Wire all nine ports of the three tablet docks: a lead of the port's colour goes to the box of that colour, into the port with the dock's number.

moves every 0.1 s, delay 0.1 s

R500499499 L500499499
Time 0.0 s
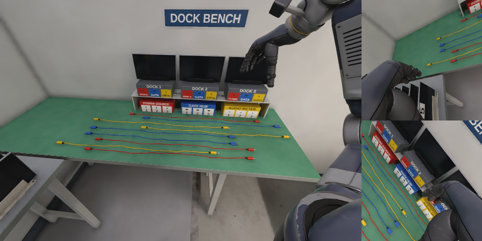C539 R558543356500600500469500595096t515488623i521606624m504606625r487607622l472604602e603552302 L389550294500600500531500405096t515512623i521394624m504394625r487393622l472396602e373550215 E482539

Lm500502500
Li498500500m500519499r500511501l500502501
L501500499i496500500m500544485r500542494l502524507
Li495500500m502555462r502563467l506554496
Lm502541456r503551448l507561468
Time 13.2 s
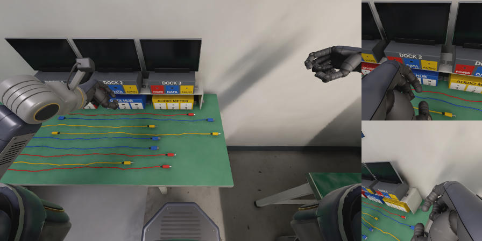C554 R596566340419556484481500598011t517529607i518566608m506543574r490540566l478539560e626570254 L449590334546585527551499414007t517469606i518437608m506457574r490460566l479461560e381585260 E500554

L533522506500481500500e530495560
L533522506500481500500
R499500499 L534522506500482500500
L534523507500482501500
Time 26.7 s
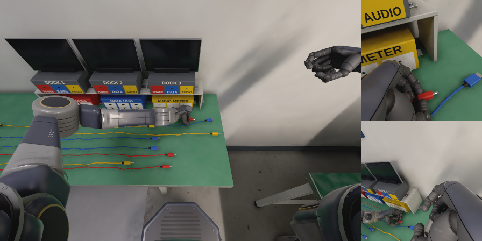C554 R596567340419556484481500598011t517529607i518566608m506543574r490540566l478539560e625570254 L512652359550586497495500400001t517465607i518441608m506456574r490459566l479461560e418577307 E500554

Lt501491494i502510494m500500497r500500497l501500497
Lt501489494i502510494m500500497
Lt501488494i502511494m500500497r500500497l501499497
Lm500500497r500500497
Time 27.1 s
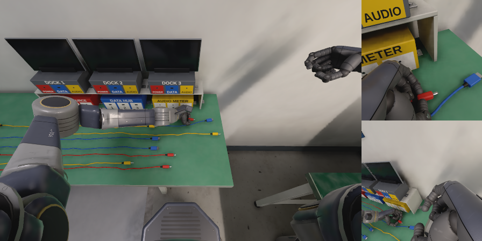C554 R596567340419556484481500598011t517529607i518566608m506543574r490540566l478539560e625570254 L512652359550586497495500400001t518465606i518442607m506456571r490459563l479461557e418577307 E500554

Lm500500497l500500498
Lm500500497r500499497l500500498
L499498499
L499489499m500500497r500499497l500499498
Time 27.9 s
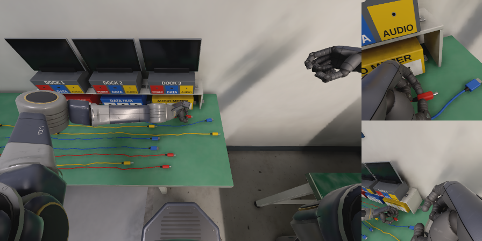C554 R596567340419556484481500598011t517529607i518566608m506543574r490540566l478539560e625570253 L507643357550586499498500400001t518465606i518442608m507456564r490458557l478459552e413572306 E500554

L451486484500490500500i502512493m500499499r500499499l500499499e462495474
L450488483500490500500e461496469
L450489483500490500500e464494467
L449490484500490500500e468493465
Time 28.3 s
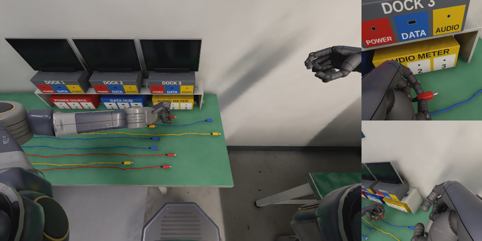C554 R596566340419556484481500598011t517529607i518566608m506543574r490540566l478539560e626570254 L486637351550586507514500401001t518465606i518442608m507455563r490457556l478458551e397569295 E500554

L449491485500490500500e470491463
L449492488499489500500e475490464
L448494490499488500500e477490462
L447496493500488500500e481492462
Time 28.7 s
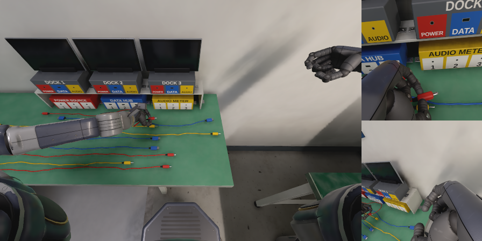C554 R596566340419556484481500598011t517529607i518566608m506543574r490540566l478539560e626570254 L464633346548586515530500405001t518465606i518442608m507455563r490457556l478458551e383566279 E500554

L447498497500487500500e485491466
L447500500500487500500e489493469
L447502502500487500500e491495471
L447502502500486500500e493493475
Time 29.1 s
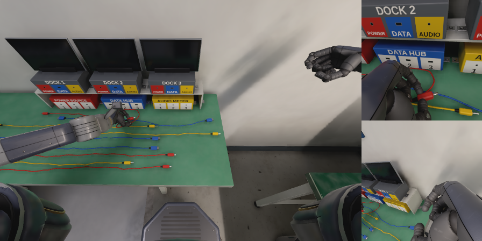C554 R596566340419556484481500598011t517529607i518566608m506543574r490540566l478539560e626570254 L440633346544586524548500412001t518465606i519442608m507455563r490457556l478458551e376562262 E500554

L447502502500486501500
L447502502500486501500
L448502503500486500500e497497483
L448502503500487500500e498495487
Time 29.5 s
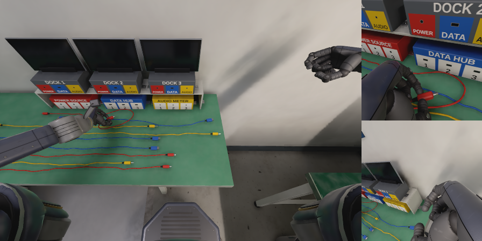C554 R596567340419556484481500598011t517529607i518566608m506543574r490540566l478539560e626570254 L417634347538587533566500425001t518465606i519442608m507455563r490457556l478458551e373561252 E500554

L447502502500487500500e499494490
L447502502500486500500e499495492
L448502503500486500500e500499497
L448502503500486500500e500500499
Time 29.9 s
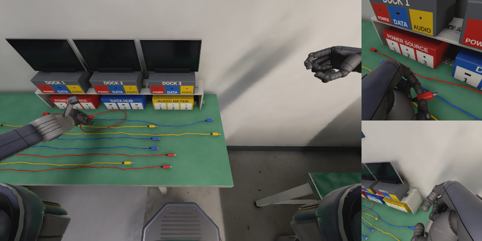C554 R596567340419556484481500598011t517529607i518566608m506543574r490540566l478539560e626570254 L394635349531586540580499440001t518465606i519442608m507455563r490457556l478458551e373558247 E500554

L448501503500486501500e500499501
L448502502500486501500e500498503
L448502503500486500500e500498507
L448502503501486500500e500500509
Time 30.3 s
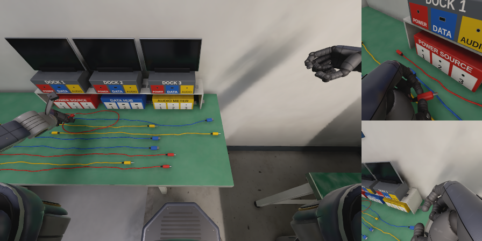C554 R596566340419556484481500598011t517529607i518566608m506543574r490540566l478539560e626570254 L373636351523587545589499455001t518465606i519442608m507455563r490457556l478458551e373557247 E500554

L449502503500486501500
L455503506500486501500
L463505511500486500500e504510522
L476507516500486500500e506510527
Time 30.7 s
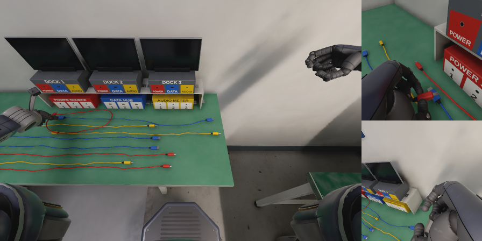C554 R596566340419556484481500598011t517529607i518566608m506543574r490540566l478539560e626570254 L349637354512586549597500478001t518465606i519442608m507455563r490457556l478458551e374558251 E500554

L488508519500487501500e508512531
L497510521500488501500
L500507521500489500500
L502507518500490500500
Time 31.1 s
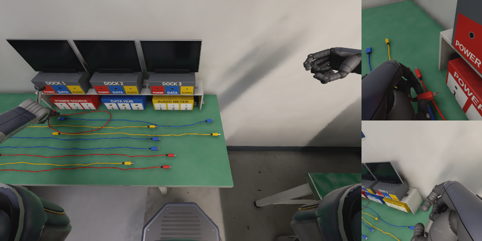C554 R596568340419556484481500598011t517529607i518566608m506543574r490540566l478539560e626571254 L343643363502587550600499496001t518465606i519442608m507455563r490457556l478458551e377565264 E500554

L502505514501492501500
L501503507
L500500501500499500500
hold
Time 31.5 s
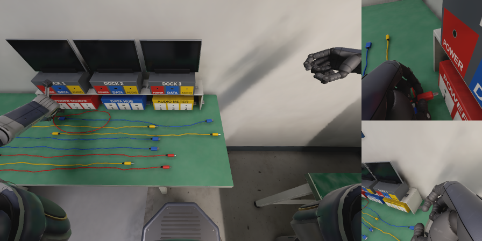C554 R596568340419556484481500598011t517529607i518566608m506543574r490540566l478539560e626571253 L343645368497586550600500506001t518465606i519442608m507455563r490457556l478458551e381569272 E500554

hold
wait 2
L501499500
hold
L501499500
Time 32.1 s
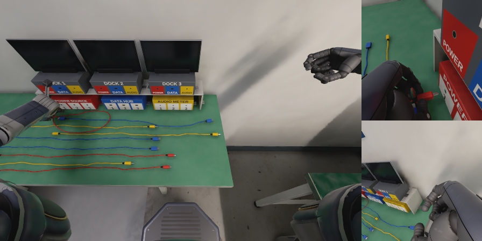C554 R596568340419556484481500598011t517529607i518566608m506543574r490540566l478539560e626571254 L344645368498586550600500506001t518465606i519442608m507455563r490457556l478458551e381569272 E500554

hold
Lt502488495
hold
L500500501501500500500
L499501504502501500500
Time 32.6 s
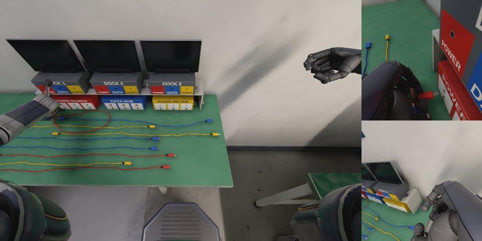C554 R596568340419556484481500598011t517529607i518566608m506543574r490540566l478539560e626571254 L344645368498586550600500506001t518465606i518442608m507455563r490457556l478458551e381569273 E500554

L499501506502501500500
L499500506
L500499505501500500500
L500499504
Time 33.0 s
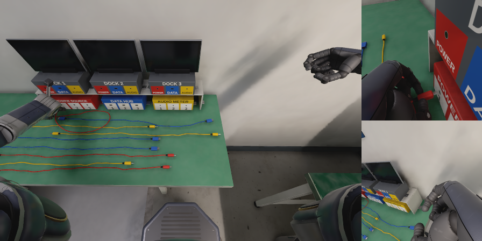C554 R596568340419556484481500598011t517529607i518566608m506543574r490540566l478539560e626571254 L344645371498585552600499505001t518465606i518442608m507455563r490457556l478458551e382570274 E500554

L501499503
hold
hold
hold
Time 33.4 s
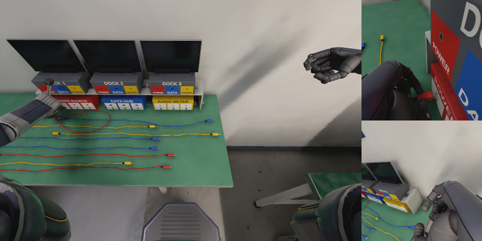C554 R596567340419556484481500598011t517529607i518566608m506543574r490540566l478539560e626571254 L344645372498585553600499505001t518465606i518442608m507455563r490457556l478458551e382571276 E500554

hold
L500499500
hold
hold
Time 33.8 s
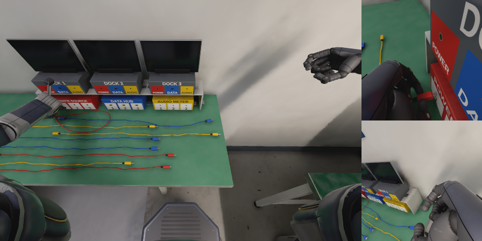C554 R596568340419556484481500598011t517529607i518566608m506543574r490540566l478539560e626571254 L344645372498585553600499505001t518465606i518442608m507455563r490457556l478458551e382571275 E500554

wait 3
Lt503483490i504517488
Lt504479487i505520485
L501499502t504478486i505521485
L501499504
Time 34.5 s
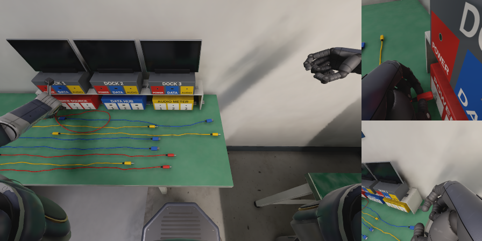C554 R596568340419556484481500598011t517529607i518566608m506543574r490540566l478539560e626571254 L344645372498585553600499505001t518465606i518442608m507455563r490457556l478458551e382571275 E500554

L502499505
L503499506
L503499508
L503499509
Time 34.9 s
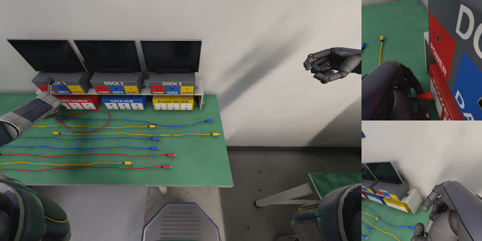C554 R596567340419556484481500598011t517529607i518566608m506543574r490540566l478539560e626571254 L344645373498585552600500505001t517465606i518442608m507455563r490457556l478458551e383571277 E500554

L503499509
L502499507
hold
hold
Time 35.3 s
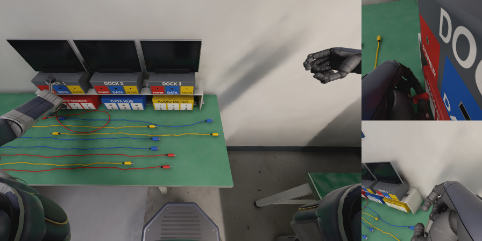C554 R596568340419556484481500598011t517529607i518566608m506543574r490540566l478539560e626571254 L344645376498585552600499505001t517465606i518442608m507455563r490457556l478458551e384572279 E500554

L502499502t503483491i504517489
L501499501t501494497i501506497
Lt500501500i500499500
L500500500t500502500i500498500
L500500498500501500500t500503501i500497500
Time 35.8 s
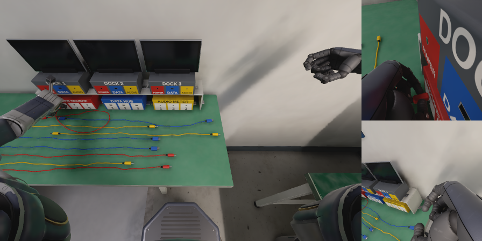C554 R596568340419556484481500598011t517529607i518566608m506543574r490540566l478539560e626571254 L344645376498585553600499505002t517465606i518441608m507455563r490457556l478458551e384572279 E500554

L500500495t500502500
L500500491499502500500t500501500
L500501487499503500500e494495490
L500501486500503500500m500501502r500501502l500501501
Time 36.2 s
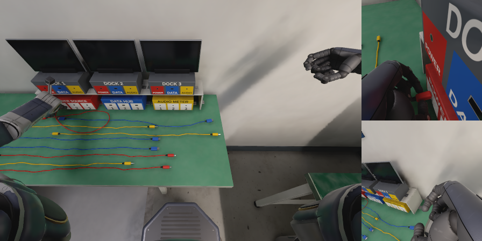C554 R596568340419556484481500598011t517529607i518566608m506543574r490540566l478539560e626571253 L344645373499586552600500502005t517467606i518439608m507455563r490457556l478458551e383571276 E500554

L500501488500503500500m500501506r500502504l500502504
L501501493t501500500m500502507r500501503l501503504
Lm500501507r500501506l501501505
Lm500500506
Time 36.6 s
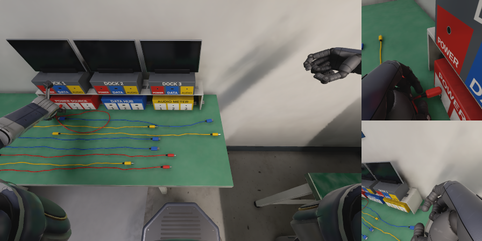C554 R596568340419556484481500598011t517529607i518566608m506543574r490540566l478539560e626571254 L344646370501586552600500499004t517467606i518439608m507457569r490459559l478461554e381570272 E500554

Ll500500503
Lt500496500i500505500r500501504l500501503
Lt500495500
Li501506500
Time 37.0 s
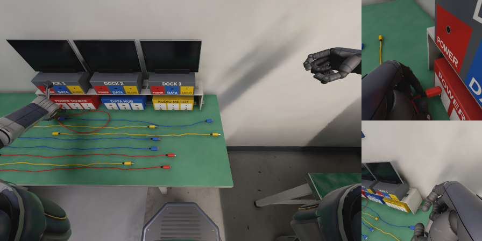C554 R596568340419556484481500598011t517529607i518566608m506543574r490540566l478539560e626571254 L344646369501586552600500499002t517466606i518441608m507457574r490460565l478461559e381570272 E500554

Li501506499
L500499499i500500499
Lt500503500i500502499
Lt500496497i501507496m500500499r500499498l501499499
